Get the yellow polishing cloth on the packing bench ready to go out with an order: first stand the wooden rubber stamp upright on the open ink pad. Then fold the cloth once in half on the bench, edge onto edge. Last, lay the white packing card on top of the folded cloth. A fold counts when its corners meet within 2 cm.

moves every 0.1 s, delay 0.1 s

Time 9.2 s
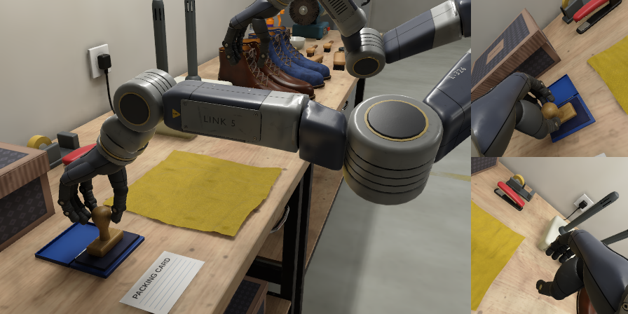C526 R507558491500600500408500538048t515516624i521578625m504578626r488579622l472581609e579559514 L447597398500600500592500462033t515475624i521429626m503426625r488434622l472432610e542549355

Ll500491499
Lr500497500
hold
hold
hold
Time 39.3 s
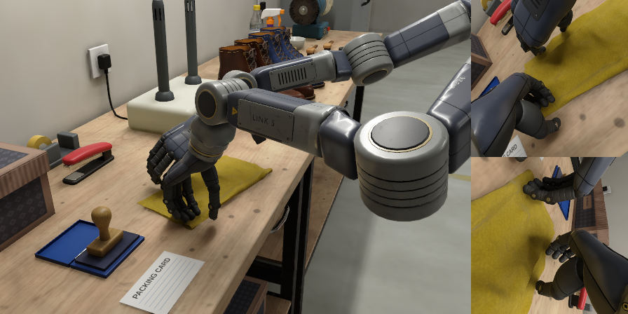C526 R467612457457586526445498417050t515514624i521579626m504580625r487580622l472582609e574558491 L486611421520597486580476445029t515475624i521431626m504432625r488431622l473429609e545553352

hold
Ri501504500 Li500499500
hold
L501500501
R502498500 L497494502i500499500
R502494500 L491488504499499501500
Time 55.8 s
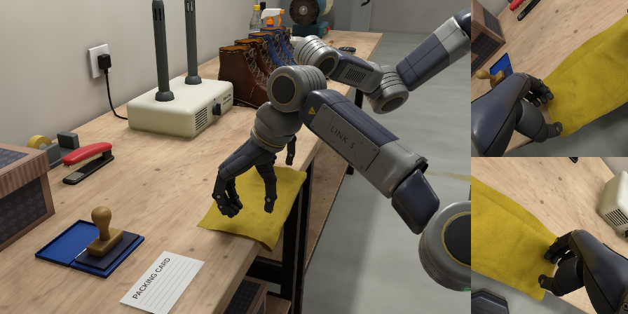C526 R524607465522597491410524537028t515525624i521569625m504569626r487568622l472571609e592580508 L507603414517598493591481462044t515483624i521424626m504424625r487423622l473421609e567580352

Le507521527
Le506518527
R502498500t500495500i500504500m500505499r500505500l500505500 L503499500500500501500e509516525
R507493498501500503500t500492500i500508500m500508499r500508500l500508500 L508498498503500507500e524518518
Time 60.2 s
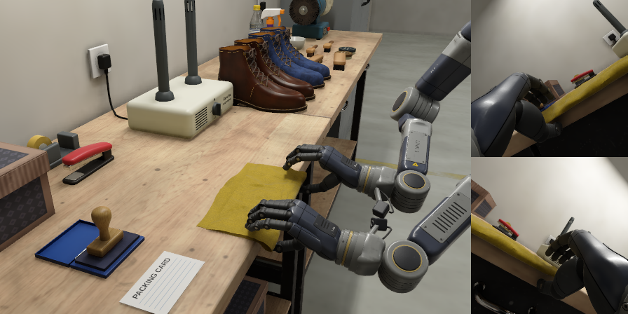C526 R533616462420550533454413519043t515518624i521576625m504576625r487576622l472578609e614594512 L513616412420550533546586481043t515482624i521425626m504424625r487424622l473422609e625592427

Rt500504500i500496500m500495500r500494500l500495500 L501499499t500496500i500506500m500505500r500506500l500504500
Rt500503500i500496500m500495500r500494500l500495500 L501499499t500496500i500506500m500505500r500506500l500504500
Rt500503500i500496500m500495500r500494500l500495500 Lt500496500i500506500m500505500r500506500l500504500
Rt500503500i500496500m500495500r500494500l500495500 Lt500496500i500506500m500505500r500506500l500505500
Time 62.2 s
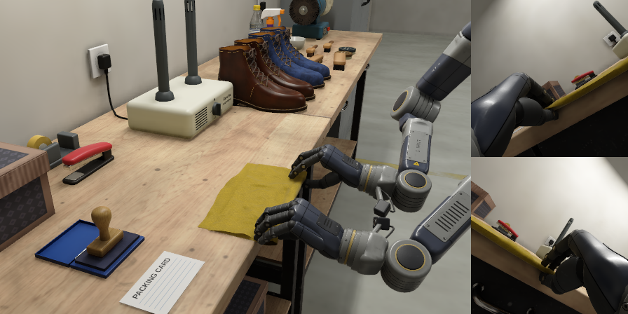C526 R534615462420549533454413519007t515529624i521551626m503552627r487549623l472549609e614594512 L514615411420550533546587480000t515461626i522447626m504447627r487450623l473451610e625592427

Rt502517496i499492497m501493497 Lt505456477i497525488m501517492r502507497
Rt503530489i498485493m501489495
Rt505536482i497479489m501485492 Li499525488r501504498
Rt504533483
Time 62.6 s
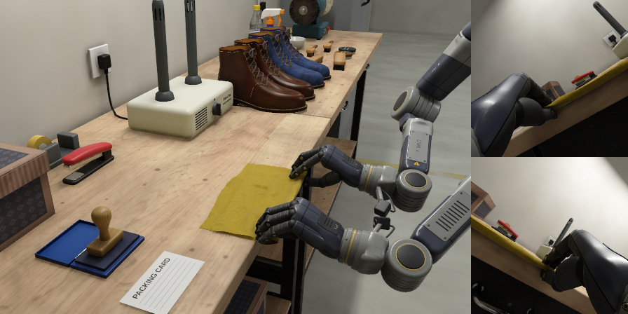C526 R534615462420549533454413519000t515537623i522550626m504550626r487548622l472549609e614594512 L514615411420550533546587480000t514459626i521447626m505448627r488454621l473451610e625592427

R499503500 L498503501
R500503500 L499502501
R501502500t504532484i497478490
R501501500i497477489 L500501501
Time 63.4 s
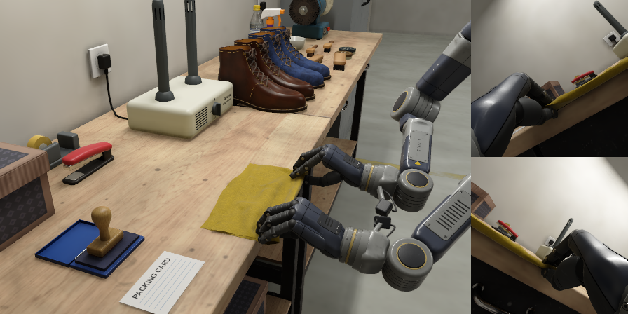C526 R535614462420550533454413519000t515539623i521551626m505549626r487547622l472549609e614594512 L514615411420550533546586480000t515459626i521447626m506449627r489456620l473451610e625592428

R503499499 L502498499t504468486i498519492m499512494r500499501
L502498499t503473489i498517493m498511495
Lt503471488i498518493
R501499500 Lt504470487
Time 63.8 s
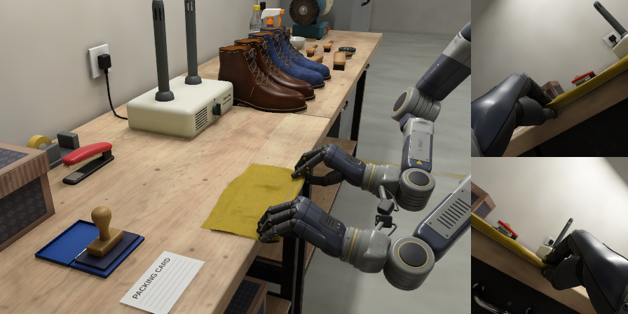C526 R535614462420550533454413519000t516539623i522551626m505548626r487547622l472549609e614595512 L515614411420550533546586481000t513459626i518447626m503450627r489455620l473451610e626591428

Lt505469486i500519492m502511494
R501500500 Lt504468485i495518492
Lt503467485m501511494r500501499
Lt503466484i494519492
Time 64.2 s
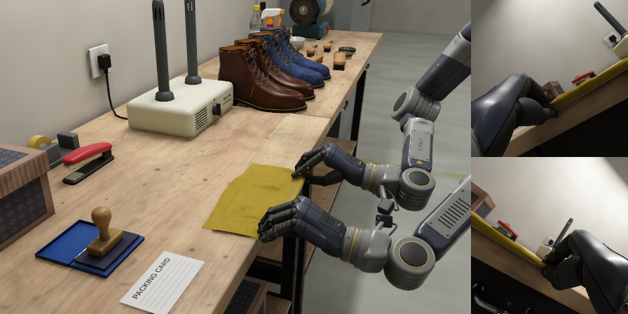C526 R535614462420550533454413519000t516539623i522551626m505548626r487547622l472549609e614595512 L515614411420550533546586481000t516459626i525449626m505450627r489455621l473451610e626591428

Lt504465483
Lt504464483i495520491
Lt505463482i496521490m503511494
Lt505462481i496522490
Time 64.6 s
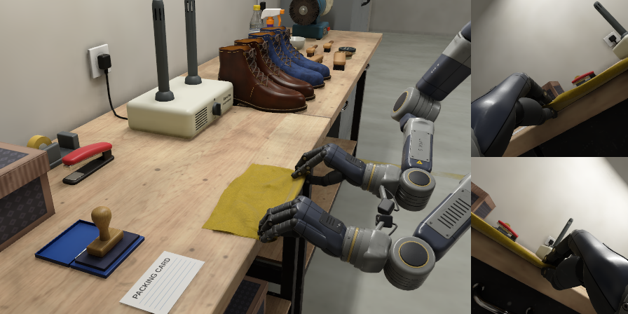C526 R535614462420550533454413519000t516539623i522551626m505548626r487547622l472549609e614595512 L515614411420550533546586481000t514458625i522448626m502451626r489456620l473451610e626591428

Lt506462480i497523489
Lt504461479m499513492
Lt504460478i496525488
Lt504459478m499514492
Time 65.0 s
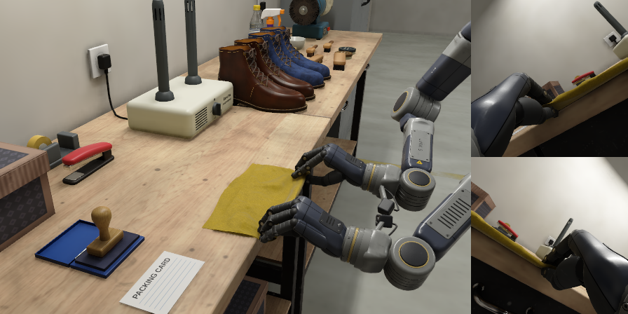C526 R535614462420550533454413519000t516539623i522551626m505548626r487547622l472549609e614595512 L515614411420550533546586481000t516458626i522447627m506450627r489456620l473451610e626591428

Li497526488
hold
hold
hold
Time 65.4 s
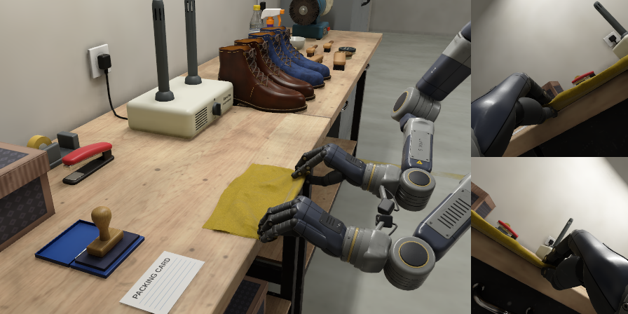C526 R535614462420550533454413519000t516539623i522551626m505548626r487547622l472549609e614595512 L515614411420550533546586481000t515457625i522447626m503450627r489456620l473451610e626591428

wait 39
R500491501498501495500 L500491501498500495500
R498482501496501491500 L498482501496500491500
R498479501496500490500e497496508 L498480501496500490500
R499482501496499491500 L498483501497500491500
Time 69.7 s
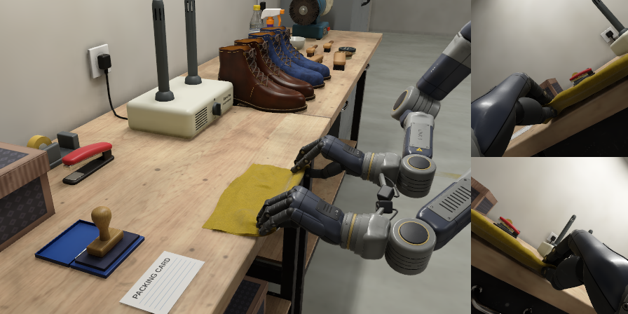C526 R535610462425558531446419523000t516539623i522551626m505547626r487547622l472549609e615594513 L514610411425558531554581477000t515457625i522447627m503450627r489456620l473451610e628591428

R499489501498499495500 L499489500498500494500
hold
R501499500
hold
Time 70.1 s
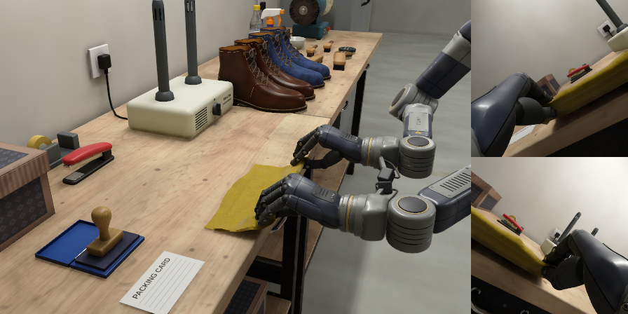C526 R534606462429564529441423524000t516539623i522551626m505547626r487547622l472549609e614593515 L513606411430565530560576475000t515457625i522447627m503450627r489456620l473451610e629591426

hold
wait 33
R499490501498501495500 L499490500498500495500e498502498
R497481502495501489500 L497480501496500490500e496506492
R496475502494500486500 L496474502494500487500e492511484
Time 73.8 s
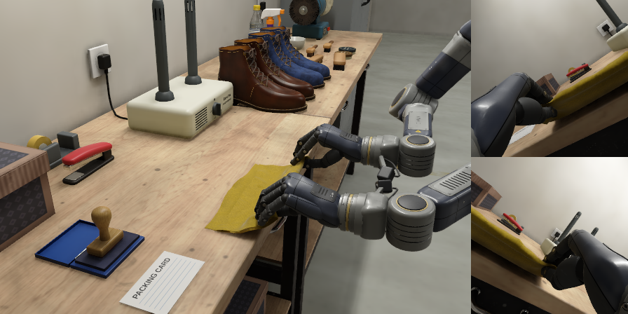C526 R534603462433568528437427527000t516539623i522551626m505547625r487547622l472549609e613593514 L513603412433569528564573474000t515457625i522447627m503450627r489456620l473451610e628592425

R496472502494500485500 L496471502493501485500e484517474
R496471501494500484500 L496470501494500484500
R496472501494500484500 L496472500494499484500
R497475501494499486500 L497477499494499485500
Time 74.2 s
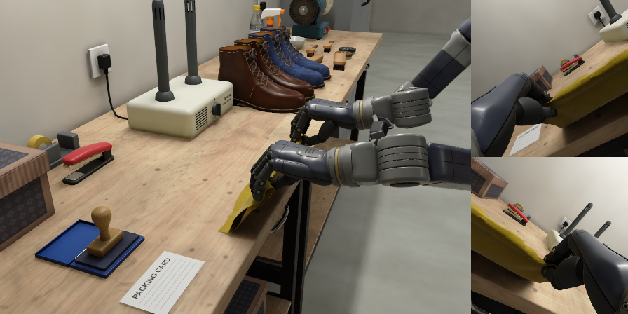C526 R532592463451585521422447533000t516540623i522551626m505547625r487547622l472549609e605590511 L512591413451584521578554467000t515456625i522446627m503450627r489456620l473451610e617601408

R498479501495499488500 L499481499495499487500
R499481501495500488500 L499482499496499487500
R499480501495501487500 L498481500495500487500
R499480502495500487500 L498480501495500487500
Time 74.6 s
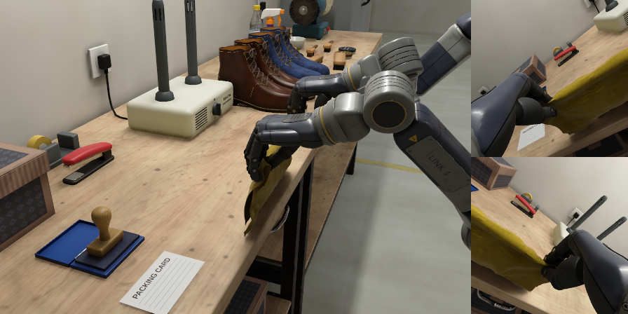C526 R532583463469594512413467536000t516540623i522551626m505547625r487547622l472549609e596584508 L511583412469594513587533464000t515456625i522446627m503450627r489456620l473451610e593601375

R498479503495500486500 L497478501495500486500
R496478504494500485500 L495477503494500485500
R490487506495500487500e483481497 L489485506495499487500
R483501509496500490500e491488502 L482499508496500490500
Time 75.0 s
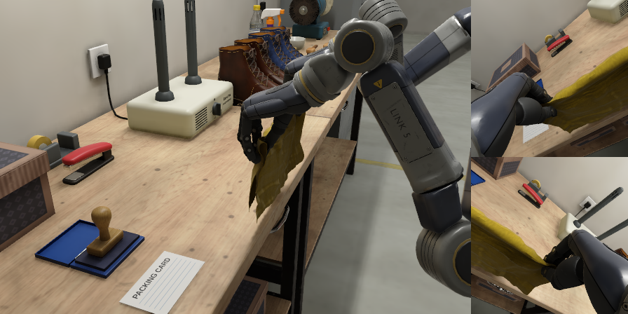C526 R530574463490599504408489538000t516540623i522551626m505547625r487547622l472549609e586575505 L509575413489599504592511462000t515456625i522446627m503450627r489456620l473451610e566586362

R477517512496501492500e499498504 L477516510497500491500i496527487
R473529513496501492500e503503504 L474529512497500491500
R470535514496500491500e501501503 L471534513496501490500
R468535515496500489500 L468534514496500489500
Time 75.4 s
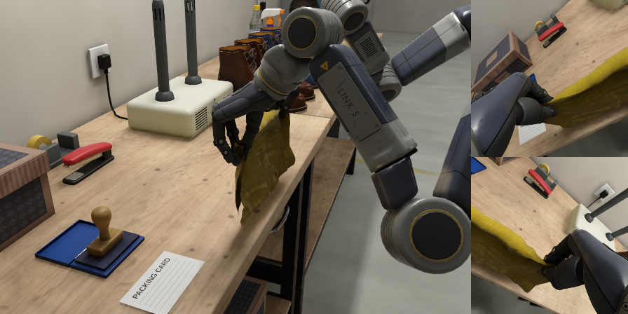C526 R520583467505600498408505538000t516540623i522551626m505547625r487547622l472549609e586575506 L499583417505600498592495462000t515456625i523446627m503449627r489456620l473451610e558582365

R466533516496500488500 L466533515496500488500
R466532516495500489500 L466531515495500488500
R469527515496501491500 L470526513496500490500
R473522514497501493500 L475521512497500492500
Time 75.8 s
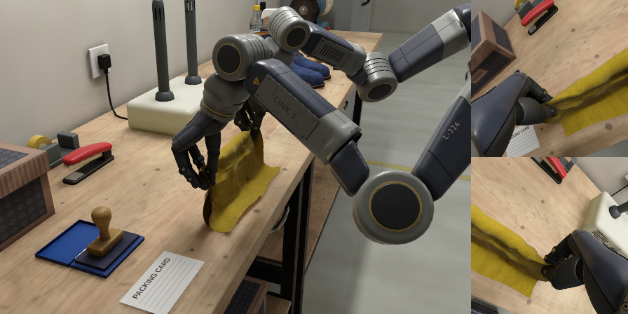C526 R506597473524597490410525536000t516540623i522551626m505547625r487547622l472549609e581569503 L484597423523597490590475464000t515456625i523446627m503449627r489456620l473451610e547574373

R477516513498501495500 L477516511498501495500
R478512512499500497500 L479511510499501497500
R477509512500500498500 L479507510500500497500
R477507512500501498500 L478505510499500497500
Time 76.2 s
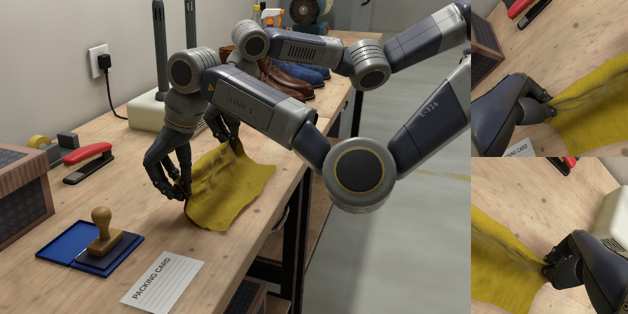C526 R495603478532594487413534535000t516540623i522551626m505547625r487547622l472549609e575559499 L474603427531594487587466464000t515455625i523446627m503449627r489456620l473451610e540568381

R481505511500501499500 L481504509
R485504510500500499500t504531484 L486502507500500499500
R492502507t503527487i497480490m500493495r500502500l500502500 L492501504t504466483i496523490m502512493r500498500l499498500
R499499503t501512495i498494497m499503498r500508500l499508500 L498499502t502486493i498508496m501500497r499491501l499494500
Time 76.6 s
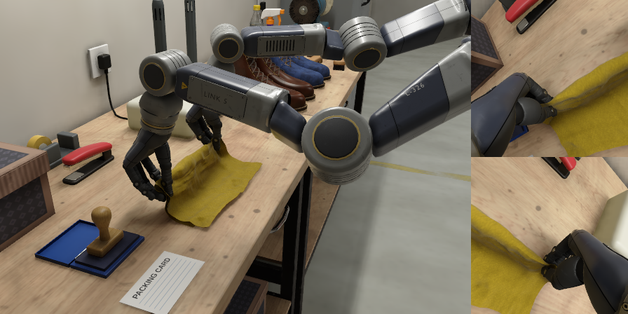C526 R486605481535592485414538535000t516540623i522551626m505547625r487547622l472549609e570544490 L466605431535593486585462464000t515455625i523446627m503449627r489456620l473451610e536561388

Rt500494501i499507499m499515501r500511500l499515501 Lt500508499i498494499m500491498r499481503l498484500
Rt500488502i500512500m501513500r500514500l500513500 Lt500516500i499489500m499488499r499485502l500484500
Rt500485502i500514499m501515500r500510500 L502500500499500500500t501518499i498486499m500488498r500491500
Rt499491502i500509500m501507500r500507500l501505499 Lt500512500i499492499m500493499r500495500
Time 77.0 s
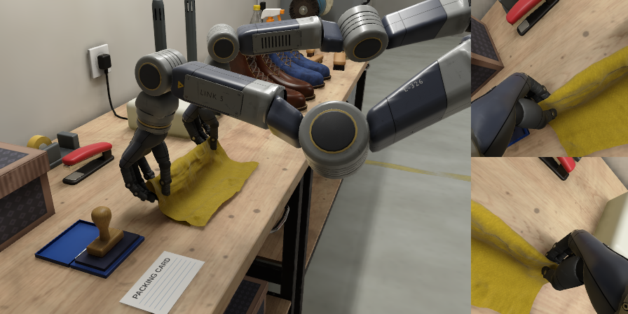C526 R486605481535593486414537535005t516537623i521557625m504558625r487558622l471561610e570543490 L466605431534593486586463464004t515460624i521442626m504442626r487441622l471438610e536561388

Rt500497500i500502499m500504500 Lt500504500i500499499m500498500r500496500
Ri500498500 Lt500500501
Rt500501500 L502498501
R504499501 Lt500499500i500501500
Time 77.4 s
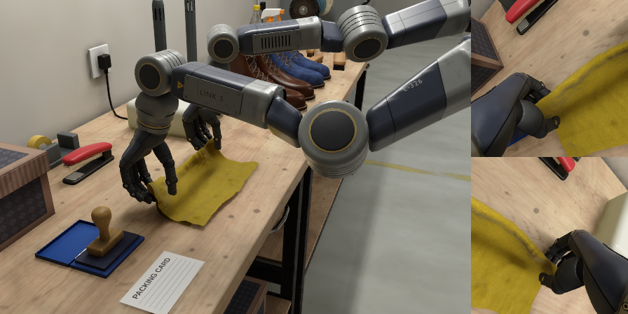C526 R486605482534593486414537536021t515529624i521564625m504565625r487564622l472566609e570543490 L466605431535593485586462464022t515471625i521435625m504435626r487435622l472434610e535561388

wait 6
L502498501
hold
hold
R501499502502500505500t500498500i500502500m500501500r500502500l500502500 L500500501502500505500t500502500i500498500m500498500r500498500l500498500
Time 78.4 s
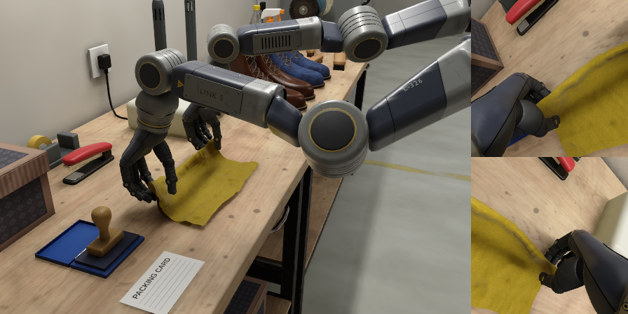C526 R486605482534593486414537536020t515529625i521564625m504565625r487564622l472566609e570544490 L466605431535593485586462464021t515471624i521436625m504435626r487435622l472434610e535561388

R500499503504500510500t500492500i500508500m500508500r500508500l500509500 L498500502504500510500t500508500i500492500m500492500r500492500l500492500
R500501503505500513500m500507500 L498500502505500513500
R499501502505500514500 L498500502506500515500
R498501502505500515500 L497501502506500515500
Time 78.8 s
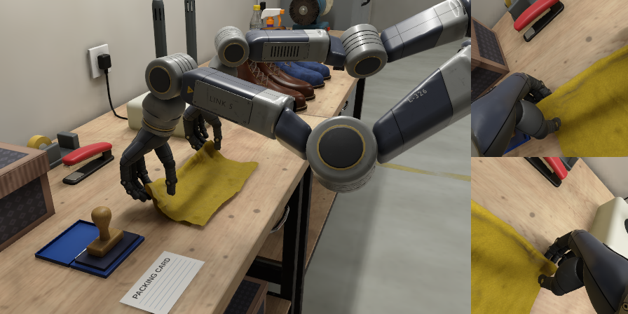C526 R484606483522597491410524537032t515524625i521570625m504571625r487571622l472573609e574556497 L464606432523597490589475463032t515477624i521430625m504429626r487429622l472427610e539567384

R497500503506500515500 L496501502506500515500
R496501503506500515500e510515511 L496501503506500515500
R495501503506500515500e510513510 L496501503506500514500
R495499503505500514500t500504499i500499500r500496500l500496500 L495498503506500514500t500497500i500501500m500502500r500506500l500505500
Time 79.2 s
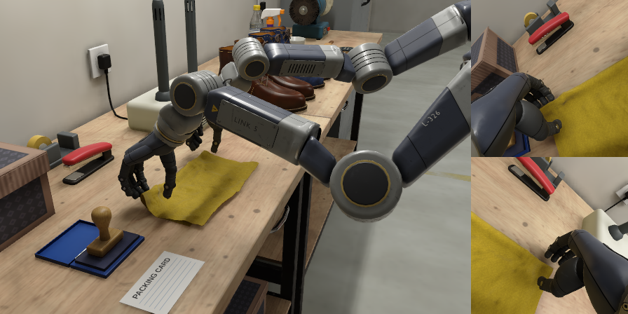C526 R481606484497600502408496538036t515521625i521572625m504572625r487572622l472575609e581568504 L460606433497600501592503461036t515479624i521428625m504427626r487427622l472426610e549578378

R496496503505500513500t501513497i500494499m500497499 L496495503505500513500t501486498i500507499m500505499
R499490501504500509500t500504499i500499500m500499500r500497500 L499490502504500509500t500496500i500502500m500502500l500505500
R504482499501500504500t501512498i500494499m500497500 L503483499502500504500t501486497i500508499m500505499r500503500l500504500
R510478497499500498500t500496502i500500501 L510478496499500499500t499504501i500500501m500501500r500498500l500499500e495494494
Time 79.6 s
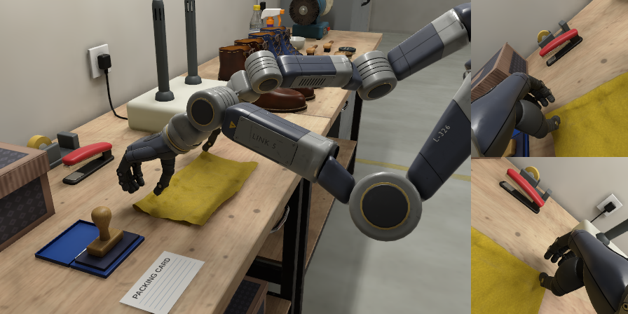C526 R479603485481598508410479537026t515529623i521569625m504570625r487569622l472571609e583571506 L458603434481598508590521462025t516471624i521432625m504431625r487433622l472431610e553582377

R518478494497500493500t500502500i500497500m500499500 L519478494497500493500r500498500e491489493
R521481493496500491500t499493501i500501500m500499500 L521481493496500491500
R518487494497500492500i500501500 L517486494497500492500i500499500
R511493497498500495500 L511492496498500495500
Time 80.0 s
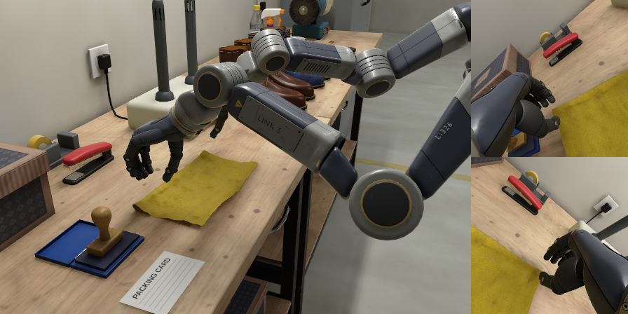C526 R485595482489599504408488538023t515530624i521567625m504569625r487569622l472571609e583569507 L465596432489599505592512462026t515473624i521432626m504432625r487431622l472430610e551579374

R505496499t500498501
R502498500500500499500
hold
hold
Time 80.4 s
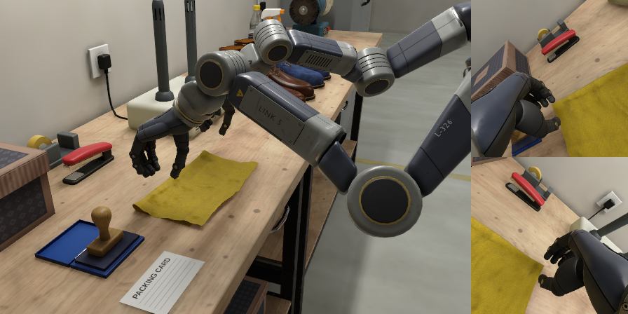C526 R488594481493600503408493538028t515525624i521568625m504568625r487569622l472571609e582569507 L467594430493600503592508462027t515474624i521432626m504432625r487431622l472430610e550578374

R509503499499500497500 L509502497498500496500
R519507496497500494500 L517505492497500492500
R529510492495500490500 L524509488496500489500
R536513490495500486500 L530513485495500487500
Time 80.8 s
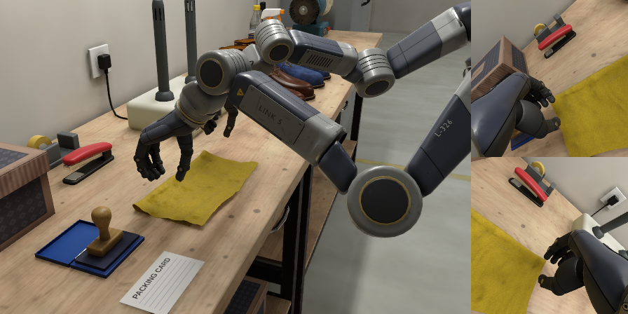C526 R493596479500600500408500538028t515525625i521568625m504568625r487569622l472571609e584571507 L472596428501600500592499462027t515474624i521432626m504432625r487431622l472430610e550578373

R540515489494500485500 L533514484494500485500
R539515488494500485500e507509501 L532515484494500485500
R531515491496500489500 L525515487495500490500
R522515495498500493500 L518515491497500494500
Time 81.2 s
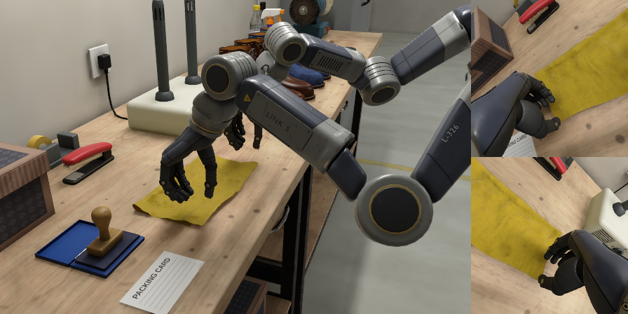C526 R509602474519598492410521538028t515525625i521568625m504568625r487569622l472571609e586575506 L485602421520598492590478462027t515474624i521432626m504432625r487431622l472430610e553580371

R513516498 L510516496e507505497
R505517499 L504516499
R502514500 L501513500
R501509501 L501509501
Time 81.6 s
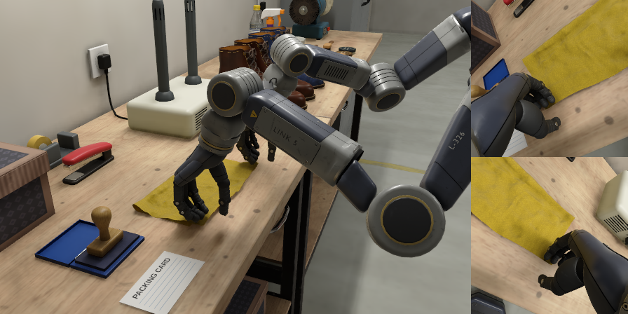C526 R515609472525596490411527537028t515525625i521568625m504568625r487569622l472571609e589579506 L489609418525596490589473463027t515474624i521432626m504432625r487431622l472430610e556583370

R498504502 L498504502
R496501503 L495501503
R495500503499500500500 L494500504
R495500503 L493499504i500498500
